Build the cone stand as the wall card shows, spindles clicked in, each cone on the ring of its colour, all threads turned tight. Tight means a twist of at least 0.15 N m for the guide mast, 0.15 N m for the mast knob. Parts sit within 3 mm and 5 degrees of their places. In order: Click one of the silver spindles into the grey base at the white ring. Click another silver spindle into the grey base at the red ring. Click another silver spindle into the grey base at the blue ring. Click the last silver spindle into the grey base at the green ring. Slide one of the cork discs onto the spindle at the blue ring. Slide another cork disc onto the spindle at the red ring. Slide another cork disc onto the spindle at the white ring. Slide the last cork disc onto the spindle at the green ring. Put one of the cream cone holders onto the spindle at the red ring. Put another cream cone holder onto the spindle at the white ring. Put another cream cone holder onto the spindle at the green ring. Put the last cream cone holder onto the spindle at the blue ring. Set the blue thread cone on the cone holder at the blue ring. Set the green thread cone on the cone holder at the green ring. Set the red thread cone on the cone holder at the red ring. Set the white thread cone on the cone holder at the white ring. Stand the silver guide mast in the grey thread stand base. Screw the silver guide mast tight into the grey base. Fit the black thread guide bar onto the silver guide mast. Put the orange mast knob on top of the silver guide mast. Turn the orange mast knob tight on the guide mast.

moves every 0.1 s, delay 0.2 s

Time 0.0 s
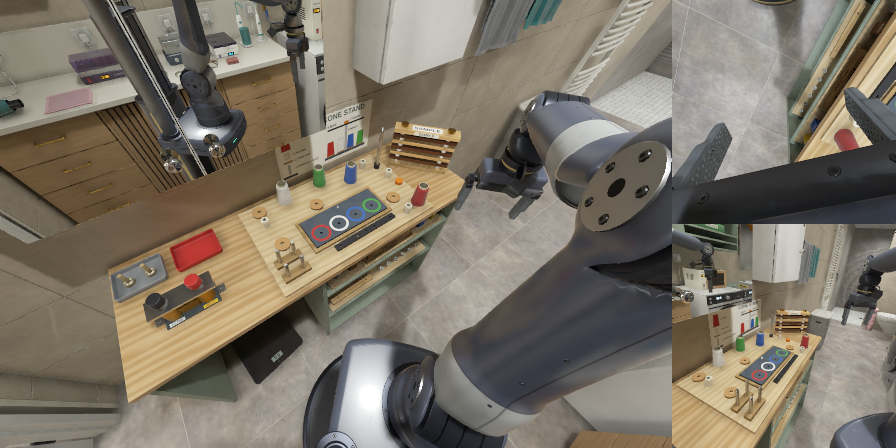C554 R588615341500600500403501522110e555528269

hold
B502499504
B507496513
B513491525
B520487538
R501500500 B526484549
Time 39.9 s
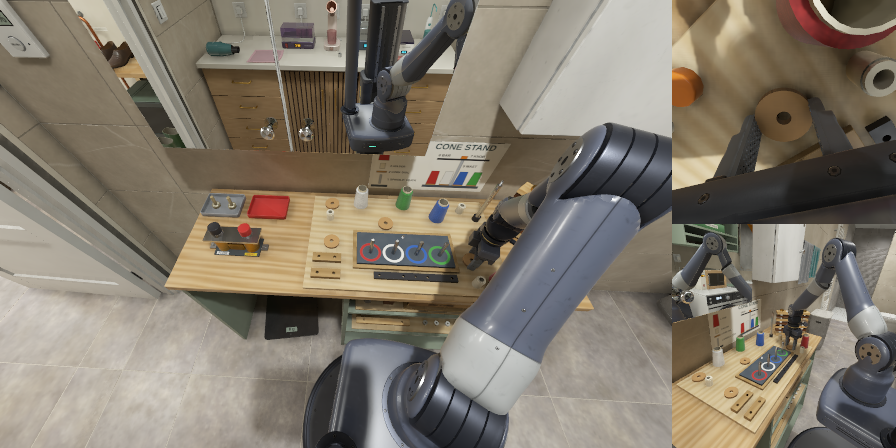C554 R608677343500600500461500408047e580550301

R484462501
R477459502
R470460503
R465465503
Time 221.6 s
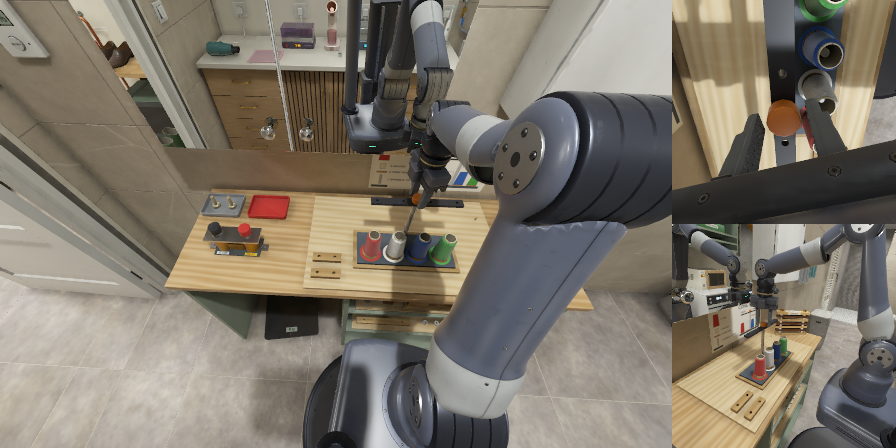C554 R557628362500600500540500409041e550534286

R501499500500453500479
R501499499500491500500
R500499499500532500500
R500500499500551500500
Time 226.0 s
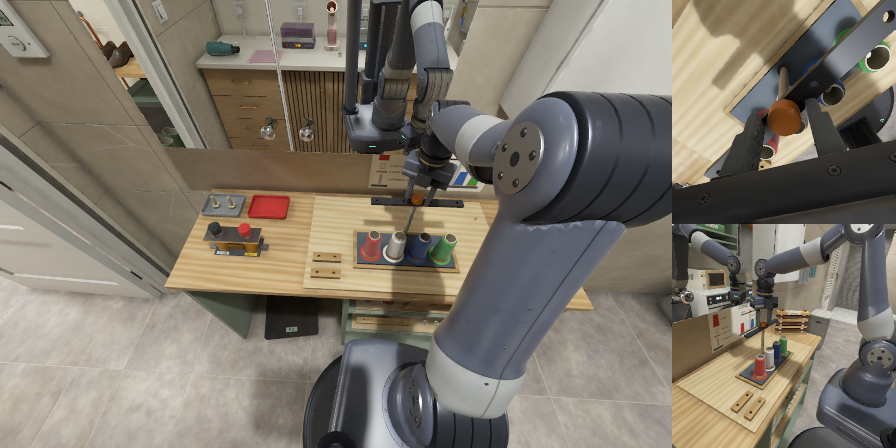C554 R557628362500600499589500455033e550534286

R500500499500555500500
R500500499500554500500
R500500499500547500513
R500500499500510500500
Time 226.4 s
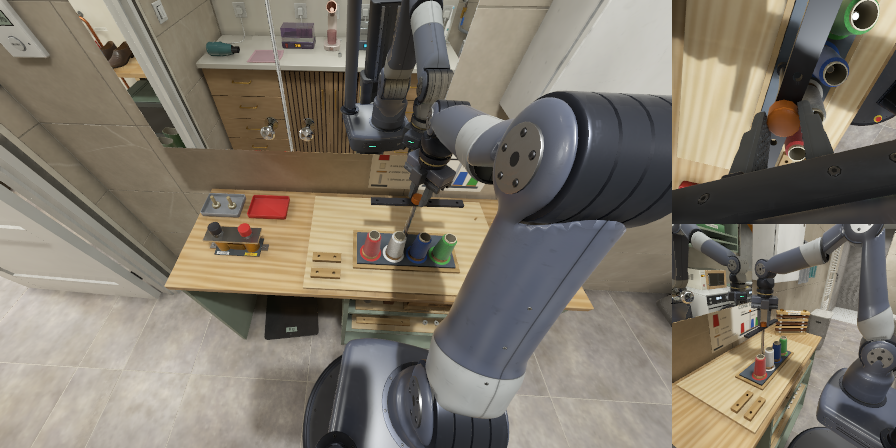C554 R557628362500600500536500407028e550534286

R500499499500469500500
R501499500500449500500
R501499500500445500500
R500500499500445500500
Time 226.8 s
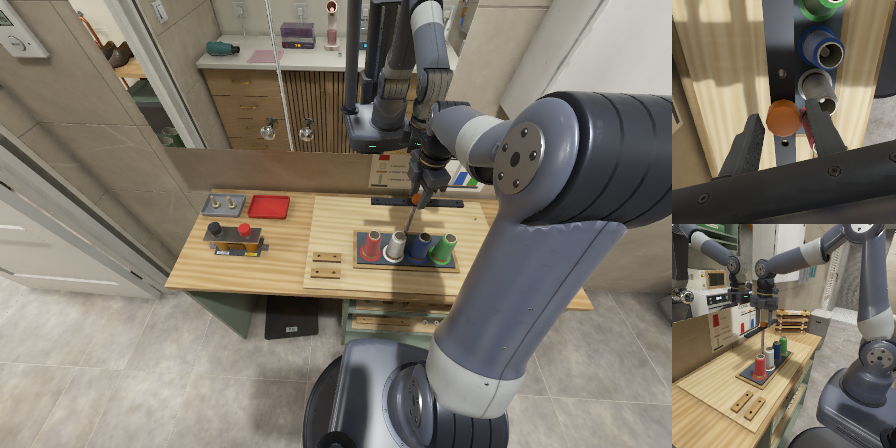C554 R557628362500600500540500408041e550534286

R500500499500453500479
R500499499500490500500
R501499499500532500500
R500499499500551500500
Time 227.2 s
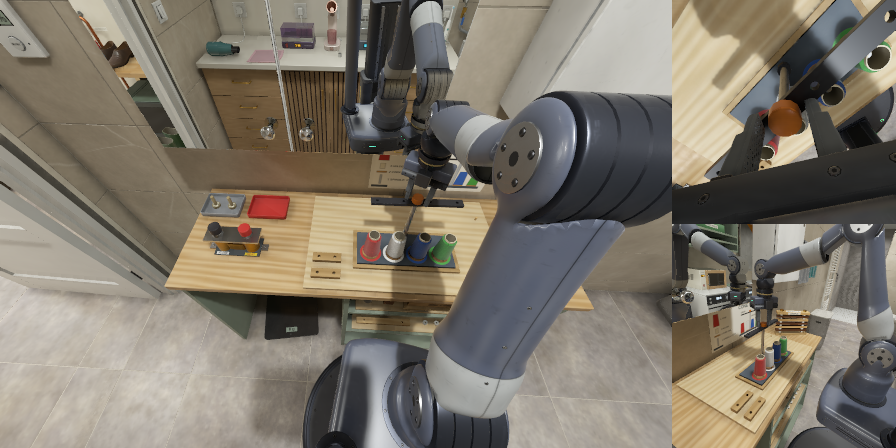C554 R557628362500600499589500454039e550534286

R500499499500555500500
R500499499500555500500
R500499499500548500513
R500499499500510500500
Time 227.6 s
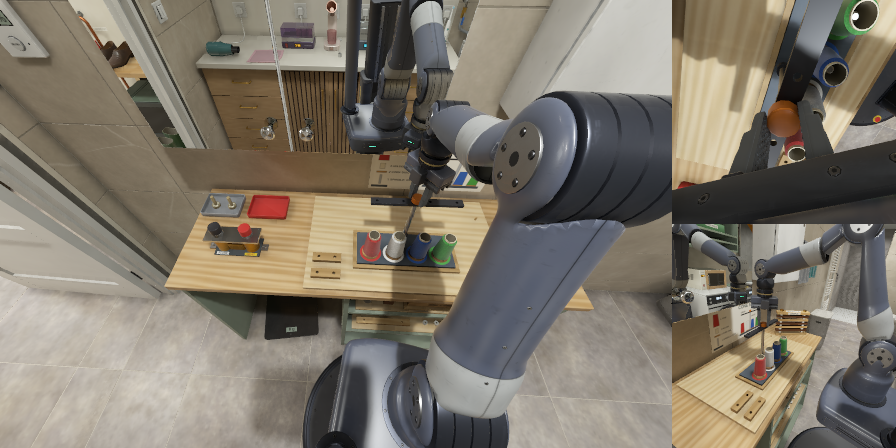C554 R557628362500600499546500411028e550534286

R500499499500468500500
R500500499500449500500
R501500499501445500500
R501500499501445500500
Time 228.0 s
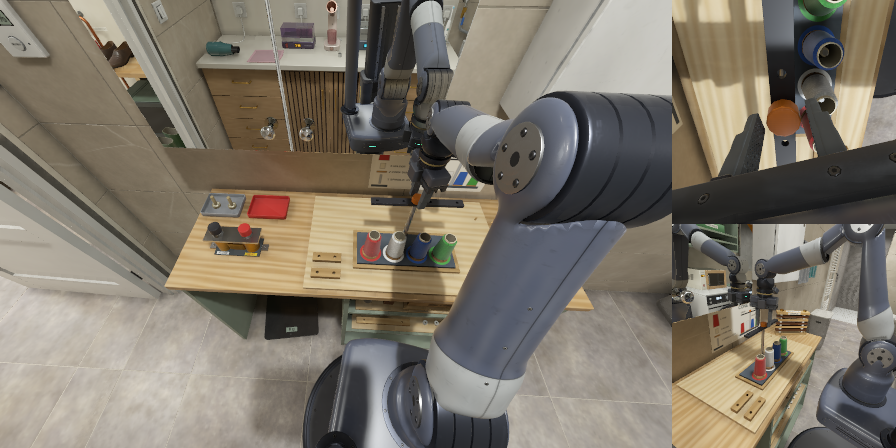C554 R557628362500600500530500405041e550534286

R500499499500453500479
R500499500500491500500
R501499500500532500500
R501500499500551500500
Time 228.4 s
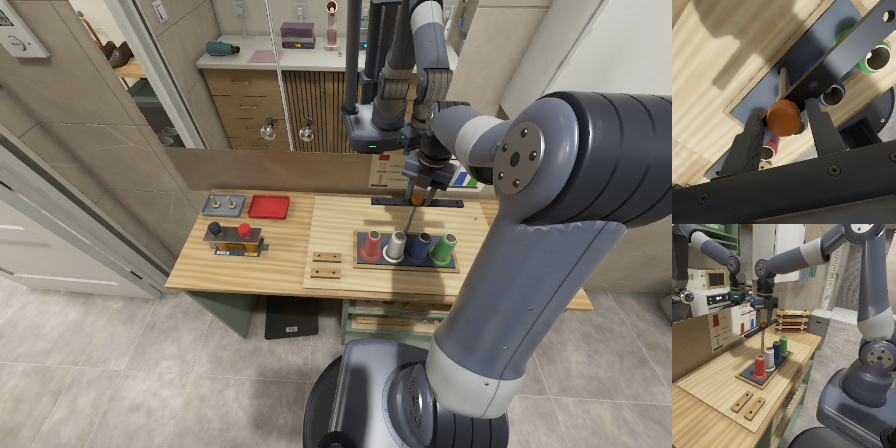C554 R556628362500600500589500455036e550534286

R500500499500555500500
R500500499500555500500
R500500499500547500513
R500500499500509500500
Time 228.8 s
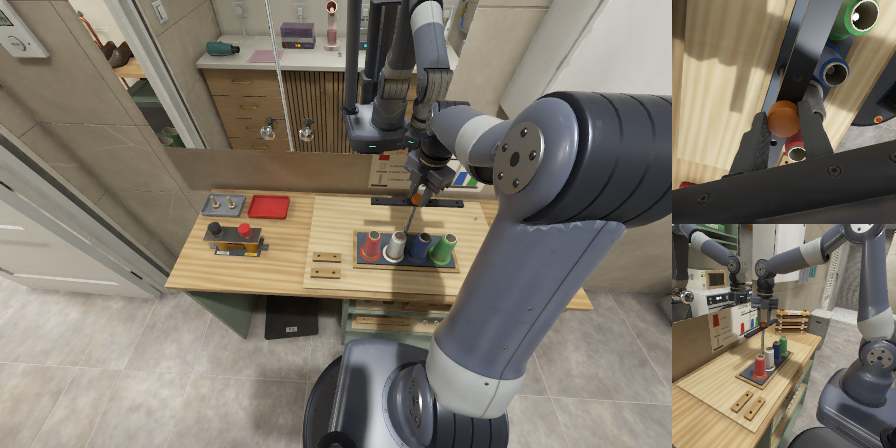C554 R557628362500600500536500407028e550534286

R500499499500468500500
R500499499500449500500
R500499499500445500500
R500500499500445500500
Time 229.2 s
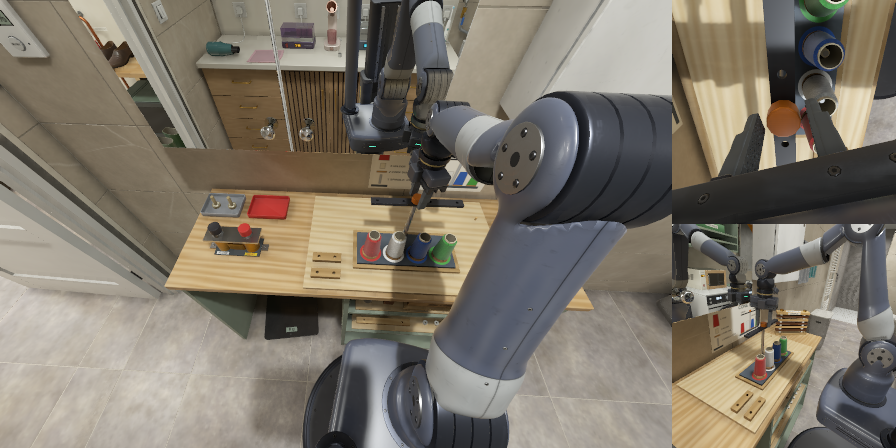C554 R557628362500600500540500408041e550534286

R501500500500453500479
R501500500500491500500
R501499499500533500500
R499499499500551501500
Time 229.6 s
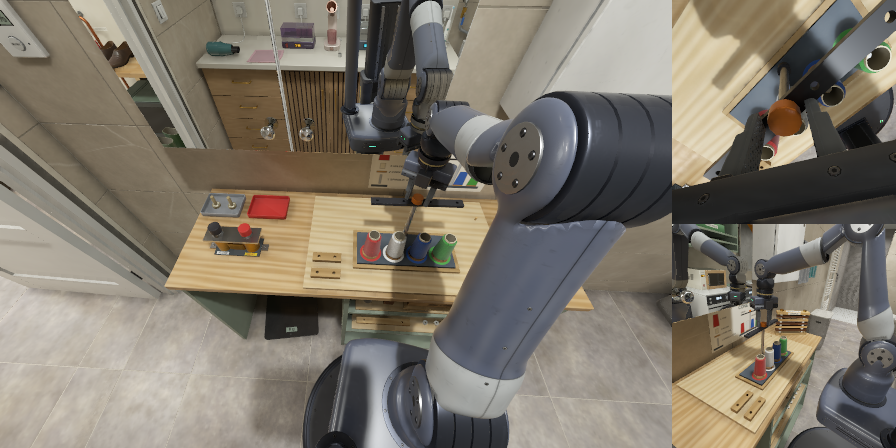C554 R557628362500600500590499455032e550534286

R499499499500555500500
R499499499500555500500
R499499499500551500500
R499499499500532500500
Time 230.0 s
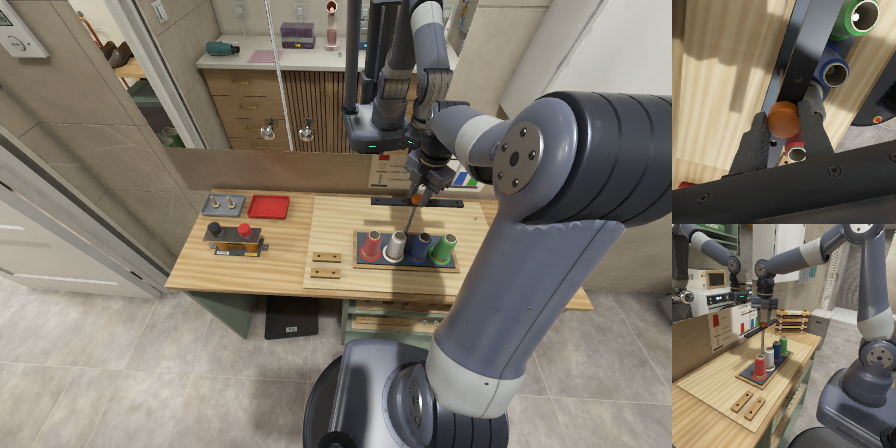C554 R557628362500600500536500407029e550534286

hold
hold
hold
R499499499500477501513
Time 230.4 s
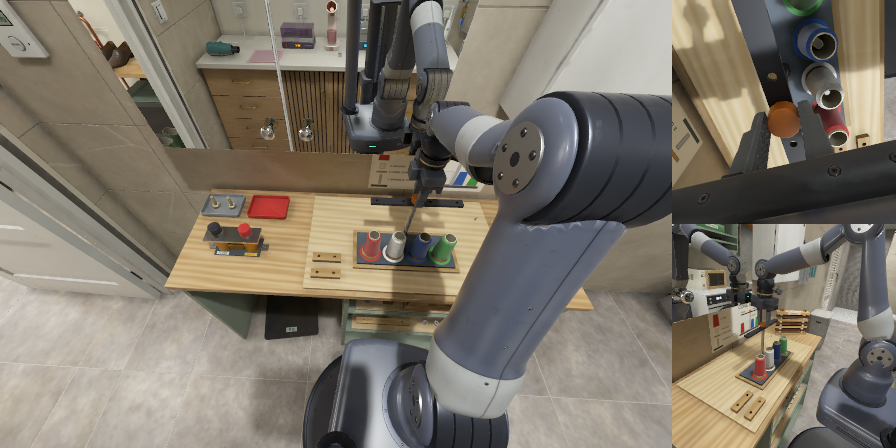C554 R557628362500600500498500400029e550534286

R499499499500454501500
R499499499500445500500
R501499499500446500500
R501500499500445500500
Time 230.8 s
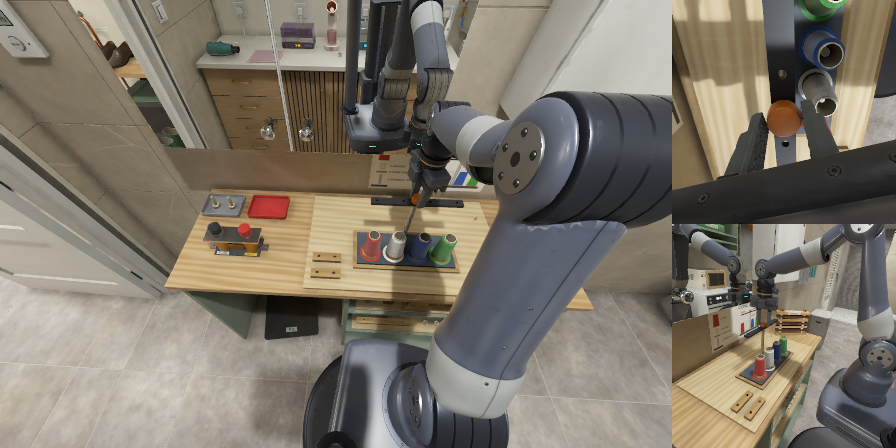C554 R556628362499600500540500408042e550534286

R501500499500453500478
R500500499500492500500
R500499500500532500500
R500499500500551500500
